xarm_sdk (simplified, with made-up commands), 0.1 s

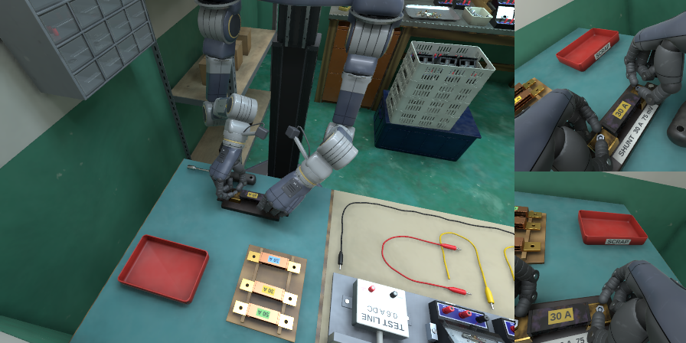R 462 -62 39, 20 31 -93, 84 -54 0, 4, tips 17 33 107, 18 60 108, 6 43 74, -10 40 65, -21 39 59. L 461 36 40, -20 -32 -93, -85 53 0, 3, tips 17 -34 107, 18 -60 108, 6 -43 73, -9 -40 65, -22 -39 59. Base. Camera 847 106 633, -62 -17 -77, -25 97 0
right.set_servo_cartesian([461.7, -61.8, 39.1, 180.0, -21.9, 57.6])
right.set_gripper_position(31)
right.move_thumb(17.4, 33.2, 106.7)
right.move_index(18.5, 60.2, 108.2)
right.move_middle(6.4, 43.2, 73.7)
right.move_ring(-9.6, 40.3, 65.0)
right.move_little(-21.5, 39.2, 59.3)
left.set_servo_cartesian([461.1, 36.2, 39.9, -180.0, -21.8, -122.1])
left.set_gripper_position(23)
left.move_thumb(17.2, -34.1, 106.6)
left.move_index(18.0, -60.4, 108.3)
left.move_middle(6.0, -42.9, 72.8)
left.move_ring(-9.5, -40.4, 65.3)
left.move_little(-21.6, -38.9, 59.0)
base.move(0.0, 0.0, 0.0)

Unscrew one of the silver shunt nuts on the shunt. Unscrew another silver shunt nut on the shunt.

right.set_servo_cartesian([461.3, -61.0, 39.5, 180.0, -21.8, 58.1])
right.set_gripper_position(3)
right.move_thumb(17.4, 37.3, 106.7)
right.move_index(18.5, 56.1, 108.1)
right.move_middle(6.4, 43.3, 73.8)
right.move_little(-21.3, 39.2, 59.4)
left.set_servo_cartesian([460.9, 35.9, 39.5, -180.0, -21.9, -121.6])
left.set_gripper_position(0)
left.move_thumb(17.2, -38.2, 106.6)
left.move_index(19.0, -54.4, 108.3)
left.move_middle(6.0, -43.8, 74.4)
left.move_ring(-9.5, -40.5, 66.4)
left.move_little(-21.5, -38.9, 60.0)
